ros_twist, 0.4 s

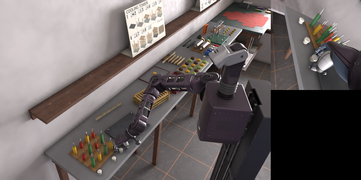R 496 -53 12, 0 0 -100, 98 21 0, 28, tips 13 16 104, 19 60 105, 5 55 104, -8 34 54, -18 33 48. Base. Camera 308 771 1090, 10 -78 -61, -99 -14 1

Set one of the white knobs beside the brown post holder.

twist: {linear: {x: -0.002, y: 0.007, z: 0.000}, angular: {x: 0.00, y: 0.00, z: 0.00}}
gripper: {position: 0.011}
thumb: {thumb_x: 0.002, thumb_y: 0.041, thumb_z: -0.005}
index: {index_x: 0.000, index_y: -0.018, index_z: -0.003}
middle: {middle_x: 0.001, middle_y: -0.016, middle_z: -0.004}
ring: {ring_x: 0.000, ring_y: 0.000, ring_z: -0.003}
little: {little_x: 0.002, little_y: 0.000, little_z: 0.000}
cmd_vel: {linear: {x: 0.000, y: 0.000}, angular: {z: 0.000}}
